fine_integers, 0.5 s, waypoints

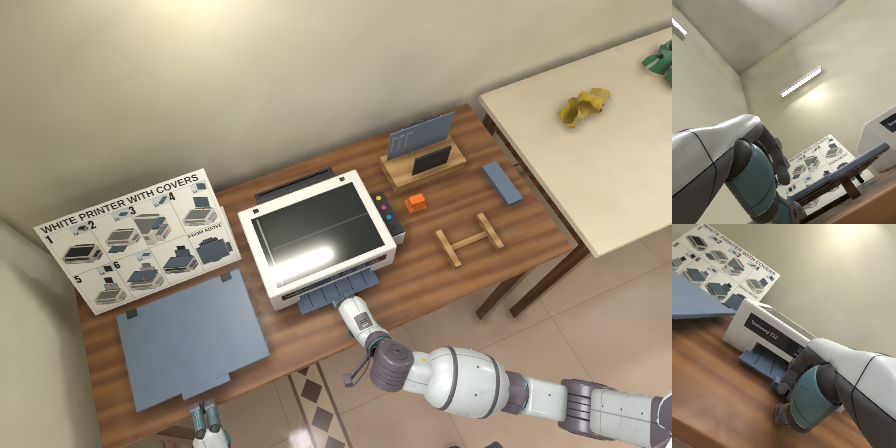R 558 117 29, 37 -1 -93, 93 -5 37, 14, tips 21 40 153, 29 76 154, 6 72 154. L 508 518 74, 96 -5 -27, -27 1 -96, 16, tips 21 -9 153, 29 -44 130, 7 -47 128. Base. Camera 241 284 1251, 42 -19 -89, -44 -90 -1
55768,11669,2861,20600,19616,3818,1377,2143,3993,15319,2937,7599,15419,564,7220,15431,50790,51806,7410,-13743,14501,-11059,1566,2142,-936,15305,2864,-4390,13008,737,-4693,12784,0,0,0

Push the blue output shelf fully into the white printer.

60196,11320,2803,20600,19616,3818,0,2158,4746,15322,3032,6785,15505,564,6454,15470,50767,51798,7366,-13744,14504,-11059,1572,2134,-925,15303,2864,-4397,13007,738,-4683,12770,3,-2,-1
